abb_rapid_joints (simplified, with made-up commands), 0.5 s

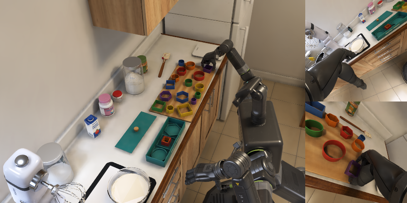R joints -27 57 84 101 66 -98 -4, 238 -674 39, 0 0 -100, 89 -45 0, 38, tips 15 10 124, 15 83 125, 6 43 74, -10 40 66, -21 39 59. L joints 141 79 -67 107 112 -112 20, 300 372 285, 0 0 -100, -94 34 0, 96, tips 15 12 123, 21 -106 124, 4 -106 125, -13 -107 122, -28 -104 102. Torso joints 201. Base. Camera 372 1023 1331, 11 -72 -69, -99 -10 -6
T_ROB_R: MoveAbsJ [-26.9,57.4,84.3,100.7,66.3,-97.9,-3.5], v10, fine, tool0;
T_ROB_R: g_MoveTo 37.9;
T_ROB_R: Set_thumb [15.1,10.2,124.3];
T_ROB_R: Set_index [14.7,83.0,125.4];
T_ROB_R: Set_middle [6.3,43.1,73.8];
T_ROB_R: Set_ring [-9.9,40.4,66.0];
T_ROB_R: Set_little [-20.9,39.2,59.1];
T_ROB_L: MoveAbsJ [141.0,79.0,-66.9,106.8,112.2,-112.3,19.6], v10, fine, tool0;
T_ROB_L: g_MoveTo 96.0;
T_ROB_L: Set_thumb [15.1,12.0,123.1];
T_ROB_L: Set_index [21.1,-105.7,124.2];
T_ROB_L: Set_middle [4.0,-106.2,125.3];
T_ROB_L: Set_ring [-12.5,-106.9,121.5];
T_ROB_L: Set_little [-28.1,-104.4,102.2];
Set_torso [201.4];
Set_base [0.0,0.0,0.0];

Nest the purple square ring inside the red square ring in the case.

T_ROB_R: MoveAbsJ [-26.9,57.5,84.4,100.7,66.3,-98.0,-3.5], v10, fine, tool0;
T_ROB_R: g_MoveTo 13.6;
T_ROB_R: Set_thumb [16.0,27.4,122.4];
T_ROB_R: Set_index [16.6,65.8,123.5];
T_ROB_R: Set_middle [6.3,43.1,70.8];
T_ROB_R: Set_ring [-9.9,40.4,63.5];
T_ROB_R: Set_little [-21.0,39.3,56.1];
